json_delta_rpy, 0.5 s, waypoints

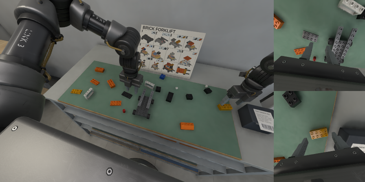R 590 -346 75, 0 0 -100, 34 -94 0, 78. L 482 180 95, 0 0 -100, -9 -100 0, 41. Base. Head 19 52. Camera 121 25 584, 59 20 -78, 33 -94 0

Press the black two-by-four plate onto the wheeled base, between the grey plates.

{"right": {"position": {"x": 0.1, "y": 0.0, "z": 0.0}}, "left": {"position": {"x": 8.5, "y": 40.2, "z": -22.9}, "rotation": {"roll": -0.1, "pitch": 0.1, "yaw": -6.1}, "grip": 0.65}, "base": {"forward": 0.1, "left": 0.0, "turn_left": 0.0}}
